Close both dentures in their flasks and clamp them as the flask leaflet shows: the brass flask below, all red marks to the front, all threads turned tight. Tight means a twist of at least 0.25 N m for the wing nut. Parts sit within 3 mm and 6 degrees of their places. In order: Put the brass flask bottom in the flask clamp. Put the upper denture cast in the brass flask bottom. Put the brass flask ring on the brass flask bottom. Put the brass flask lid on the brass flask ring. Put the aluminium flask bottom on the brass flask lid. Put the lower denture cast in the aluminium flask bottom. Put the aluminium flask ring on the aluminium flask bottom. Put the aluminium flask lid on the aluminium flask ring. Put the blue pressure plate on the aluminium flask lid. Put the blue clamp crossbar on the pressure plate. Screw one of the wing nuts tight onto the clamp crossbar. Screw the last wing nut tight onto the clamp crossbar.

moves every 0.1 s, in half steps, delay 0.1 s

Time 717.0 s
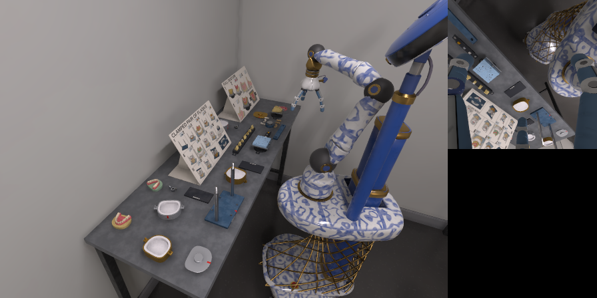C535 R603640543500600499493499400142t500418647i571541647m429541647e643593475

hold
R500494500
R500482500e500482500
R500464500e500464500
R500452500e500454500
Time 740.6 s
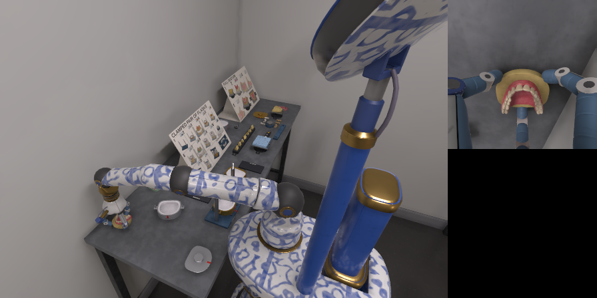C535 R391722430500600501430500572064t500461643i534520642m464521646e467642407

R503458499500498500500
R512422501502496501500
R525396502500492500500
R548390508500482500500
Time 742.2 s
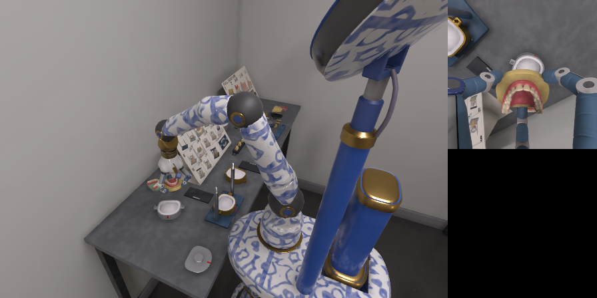C535 R455675440499600501400499500064t500461643i534520643m464521646e517574402

R620456523499458497500
R622458523499456497500
R621462524499456497500
R617474527501458496500
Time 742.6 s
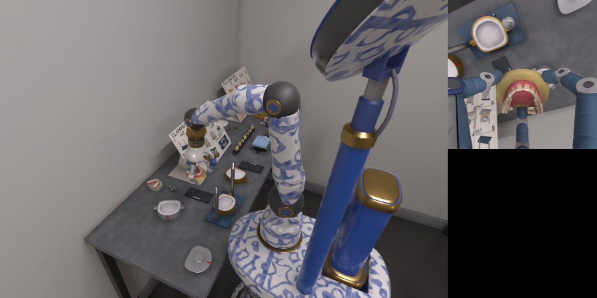C535 R479666444499600500405499470064t500461643i534520643m464521646e540568401

R606492529502462497500
R582520525501468498500t500513497i483492495m520489493
R557550519499478497500
R528584512499490497500
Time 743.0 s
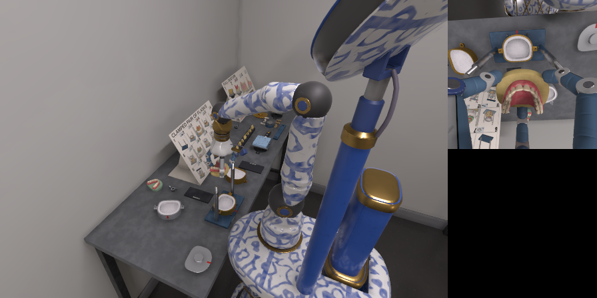C535 R501665448498600500416499445064t500461643i534520643m464521646e555567398

R509608504
R502622501501500498500
R499622502
R501612503
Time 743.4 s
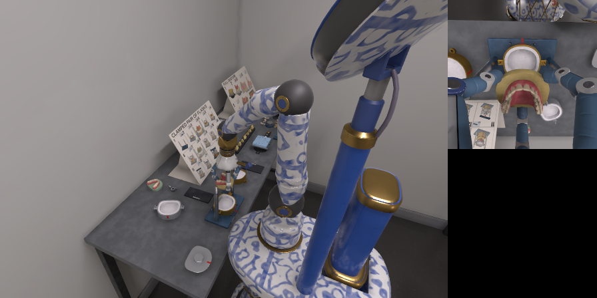C535 R504686450500600499419499441064t500461643i534520643m464521645e542568403

R502594501
R502566501
R500542500e459518521
R500518500
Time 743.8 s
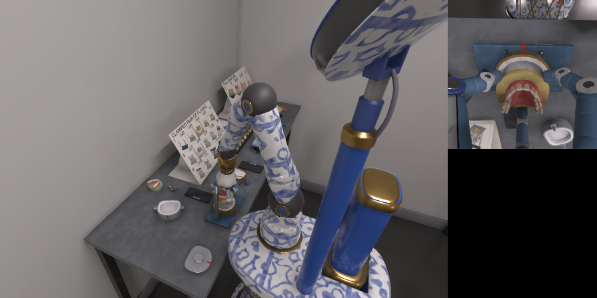C535 R504706450500600500419500441064t500461643i534520643m464521645e524573412

hold
hold
R500500500
R500504500
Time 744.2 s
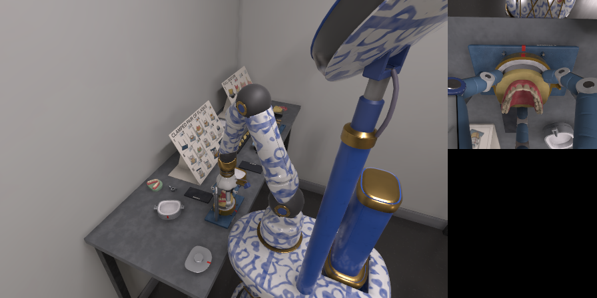C535 R505708450500600500419500441064t500461643i534520643m464521645e521575413

R500508500
R500510500
R500510500
R500510500
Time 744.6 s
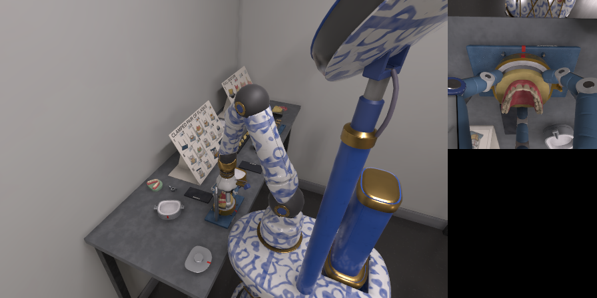C535 R504710450500600500419500442064t500461643i534520643m464521645e520575414

R500510500
R500512500
R501514498
R500498500
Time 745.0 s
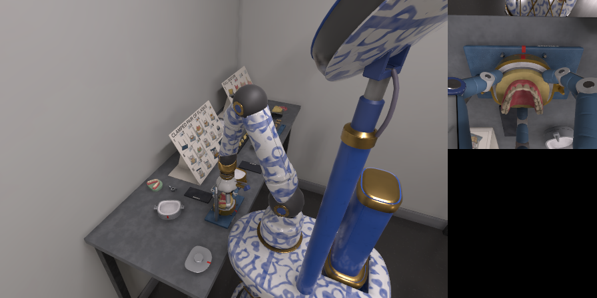C535 R504711450499600500419500442064t500461643i534520643m464521644e519576416

Rt500514496i482489494m517490498
hold
hold
hold
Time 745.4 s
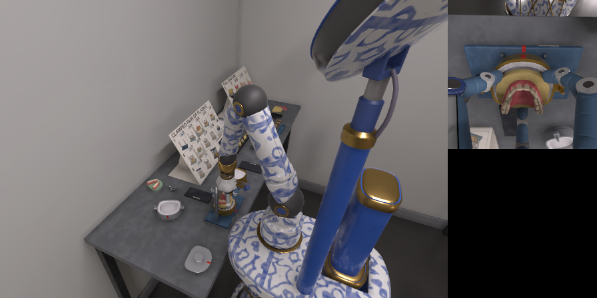C535 R504711450500600500419500442064t500461643i534520643m464521645e519576415

Ri482490494m519490496
R500500500500500500500
hold
hold
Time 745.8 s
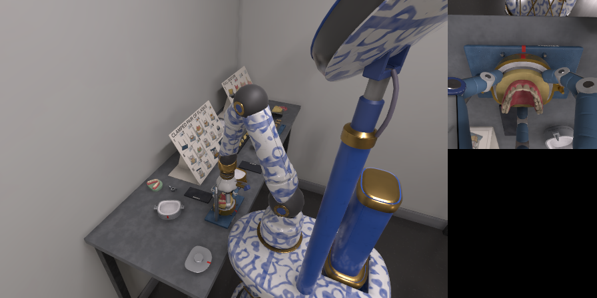C535 R504711450499600501419500442064t500461643i534519643m464521646e519576415

hold
R500500500500500500500
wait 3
R500500500498500499500t500513496i484491495m517490495
R501502498498500496500t500506498i493496498m508496498
Rt500500501i500500501m500500501
R501500498t500499502i501500502m499501501
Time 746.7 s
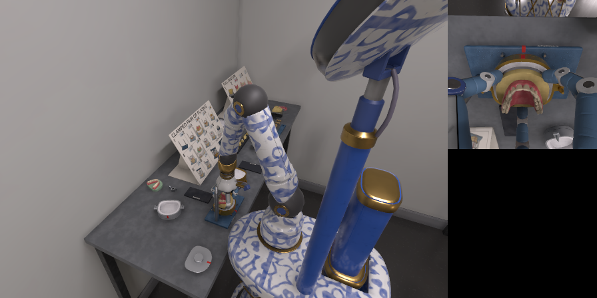C535 R504711450500600500419500442065t500460643i534520643m463521646e519576415

R500498500t500499503i501501503m499501501
Rt500499503i501501503m498501501
R500498500t500497502i502502502m497502500
R500498500t500494501i504503501m494503500
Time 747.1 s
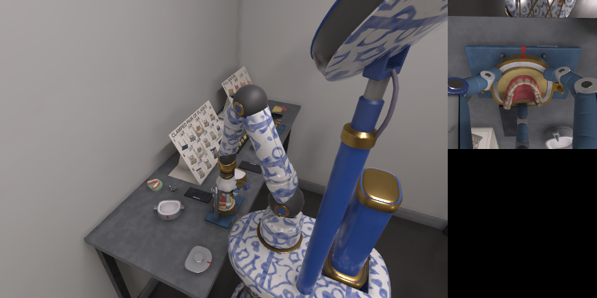C535 R504710450500600500419500442069t500458647i537521646m462522647e519576415

R500498500t500495500i504502500m495503500
Ri503502500m499501500
Ri502501500
hold
hold
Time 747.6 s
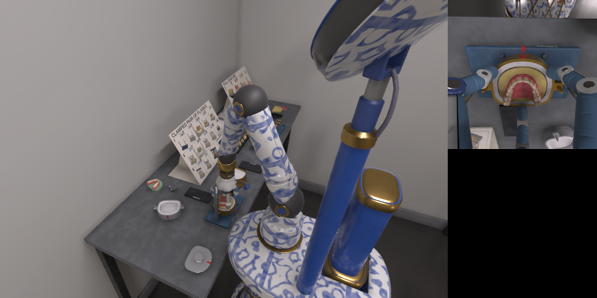C535 R504710450501600500419500442079t500453647i541524647m458524647e519576415

hold
R500494500502500501500
R500478500
R501456503500502500500t500497500i502501500m498501500
R502424508498506499500t500492500i507504500m493504500
R502396518498516499500t500486500i512507500m488507500
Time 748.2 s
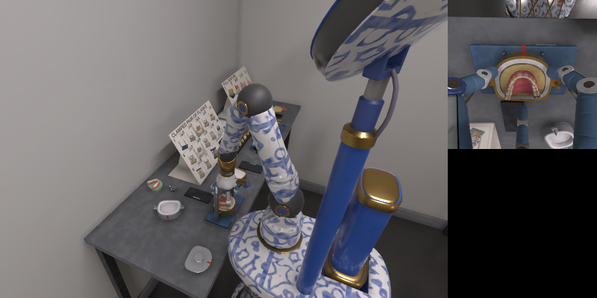C535 R504706450500600500419500442080t500452647i541524647m458524647e523574411

R510390538500536500500t500489500
R515404563500558500500
R518436587498580499500
R520462606498598499500
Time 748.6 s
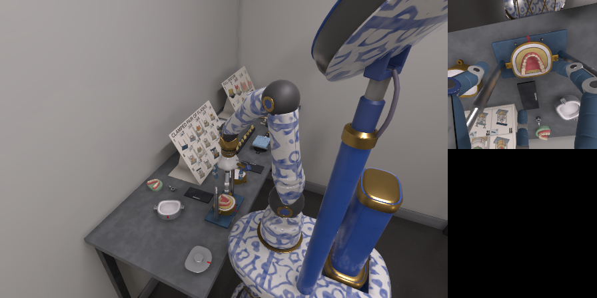C535 R506685457500600500407500463105t500439647i552530647m447530647e538569405

R522484614500606500500
R523498615501606498500
R524508613501604498500
R524518611502602501500e421552570
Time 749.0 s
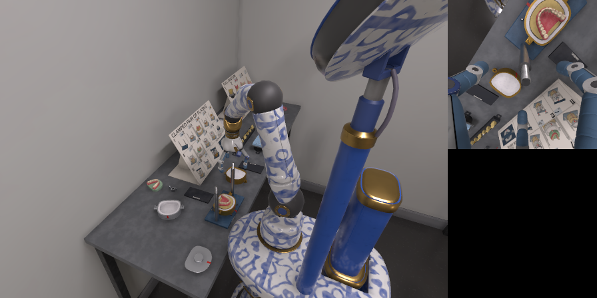C535 R511680479500600499406500534107t500439647i553531647m447531647e526573414

R519544593502586501500e432558572
R515572571503566499500e443562573
R510590546503542499500e459556564
R506590523502522501500e472546549
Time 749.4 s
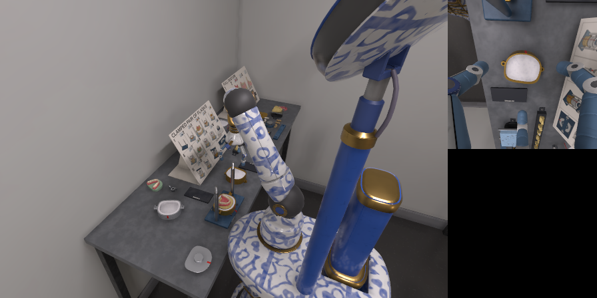C535 R515688499500600499444501583107t500439647i553531647m447531647e511585429

R503570507
R500544500
R501520498
hold
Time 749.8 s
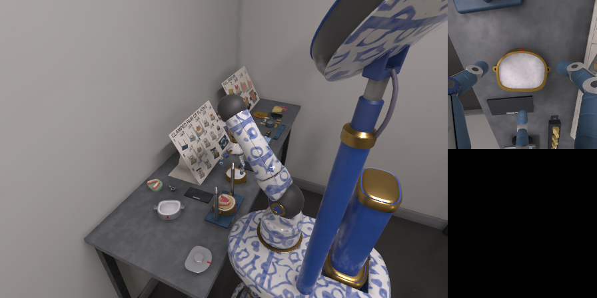C535 R516703502500600499452501588107t500439647i553531647m447531647e507593437

hold
R498500499
hold
hold
hold
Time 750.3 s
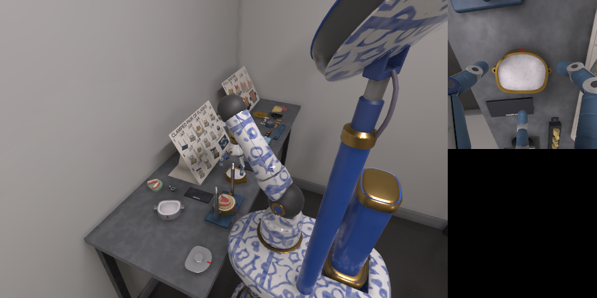C535 R516704502500600500452500588107t500439647i553531647m447531647e507593437

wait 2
R500520500500502500500
R503540499
R504556501
R502560501
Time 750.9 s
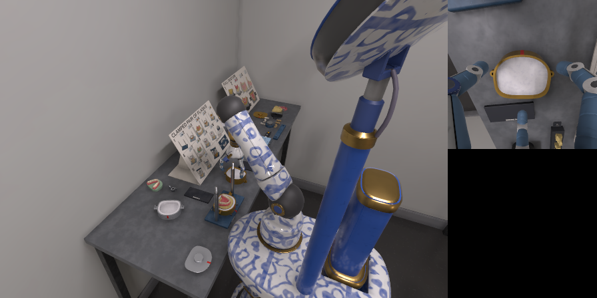C535 R516709502500600499453500588107t500439647i553531647m447531647e507595439

R500550500
R500536500
R501518498
hold
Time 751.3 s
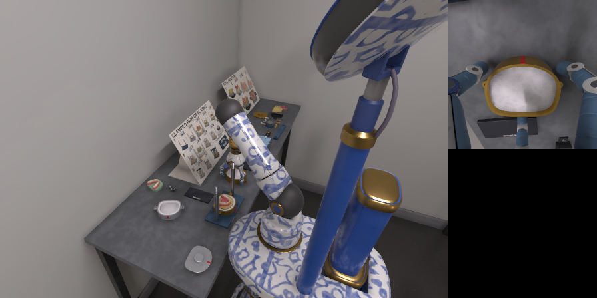C535 R516719502500600499453501588107t500439647i553531647m447531647e505600444

hold
Rt500504500i498499500m502499500
Rt500510500i493496500m507496500
Rt500513500i490494500m510494500
Rt500509500i490494500m510494500
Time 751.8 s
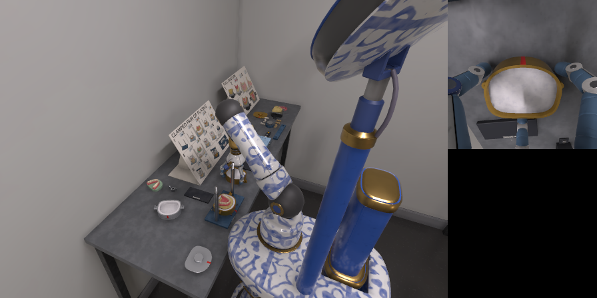C535 R516719502500600500453500588097t500445647i550529647m450529647e505600444

Rt500495500i499500500m501500500
Rt500505499i487492499m514492499
Rt500517498i474485496m527484496
R500500500t500527495i464479490m537479490
Rt500525496i464481490
Rt500525496
Ri465483490
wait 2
R500480500
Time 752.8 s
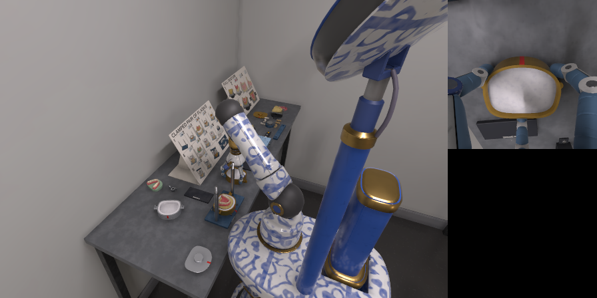C535 R516719502500600500453500588090t500447647i546525646m453526647e505600444

R500458500
R500420500
R500388500e512452450
R500370500
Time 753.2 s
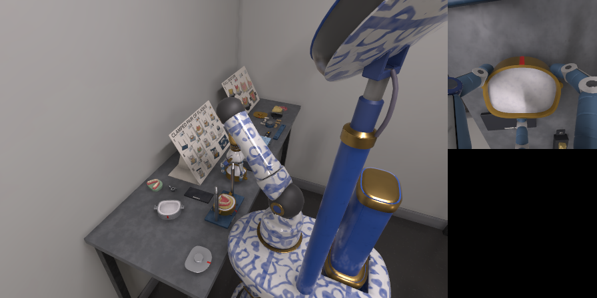C535 R516711502500600500453500588090t500446647i546525646m453526647e507596441

R501368496501498498500i464484490
R506370485501490498500
R509372472500478500500
R515382450500460500500
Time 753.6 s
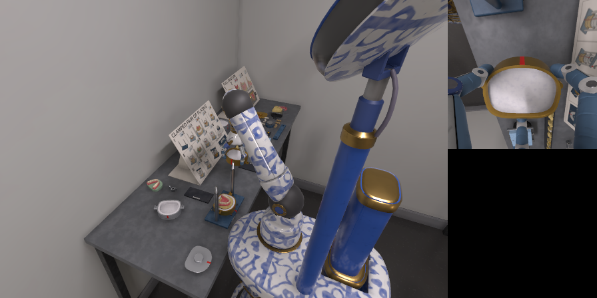C535 R516685501500600501450500587090t500447647i546525646m453526647e512584428

R522396428500444500500
R527414407498428499500
R528432395499418497500
R516450395499412497500
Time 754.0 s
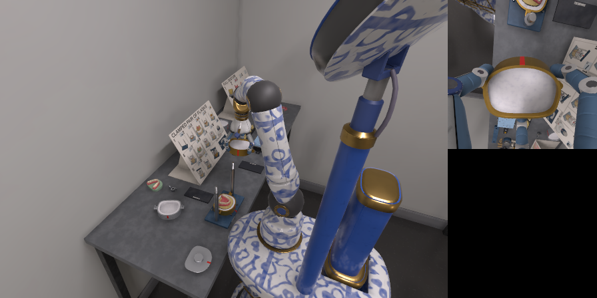C535 R520664487499600501422499563090t500447646i546525646m453526647e531571412

R500462396498410499500
R475472405498410499500
R451480411498410499500e581508487
R434490419498414499500
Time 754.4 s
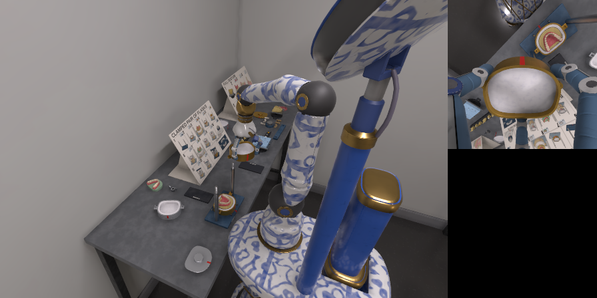C535 R520656466500600501400500505090t500447646i545525646m453526647e560568400

R430498428498422499500
R439508444500438500500
R457518461500456500500
R476526479499476502500
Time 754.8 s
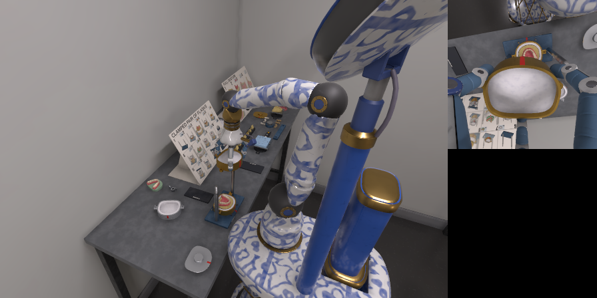C535 R507656452501600501412501452090t500447646i546525646m453526647e566569401

R488526492499490502500m537482490
R498516499
hold
hold
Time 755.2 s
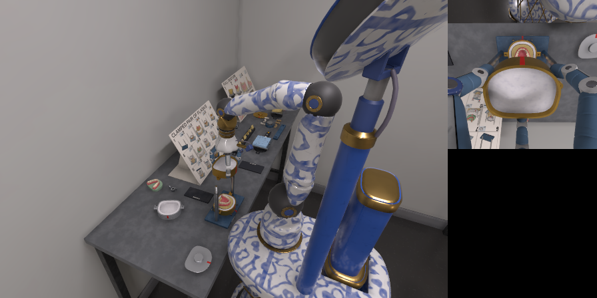C535 R504661449500600500418501443090t500447646i546525646m453526647e562568401

hold
R500516500500498500500
R500540500
R500572500i464485490
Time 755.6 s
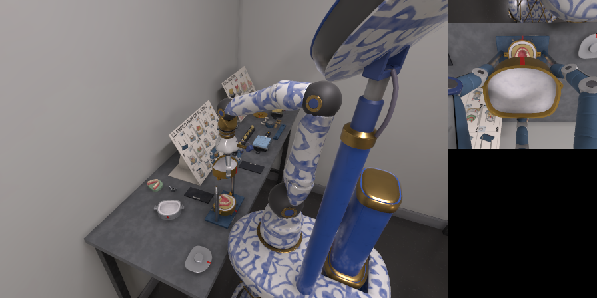C535 R504663449500600500418500443090t500447646i546525646m453526647e562568401

R500596500499500502500
R500610500
R500612500
R500604500
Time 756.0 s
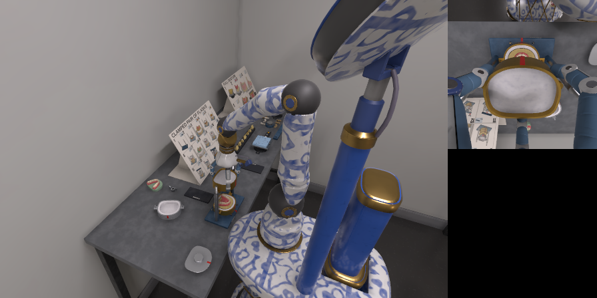C535 R504682449500600499418499442090t500447646i545526646m453526647e546568402

R502592501
R503568502
R503540502
R503516499
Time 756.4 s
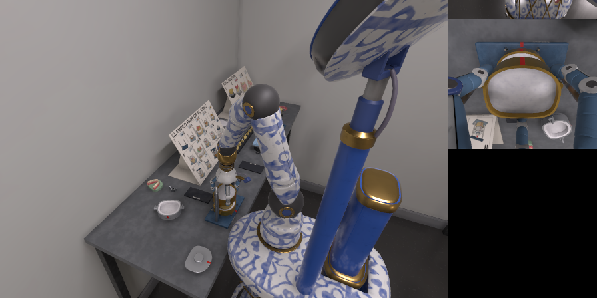C535 R504701450500600500418500442090t500447646i545526646m453526647e524572406

R501502498500500500500
hold
hold
R500498500
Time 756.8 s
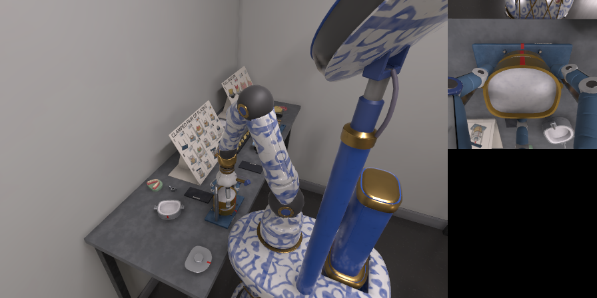C535 R504703449500600500418500442090t500447646i545526646m453526647e522573407

R500502500
R500506500500498500500
R499506502
R499506502
R500506500
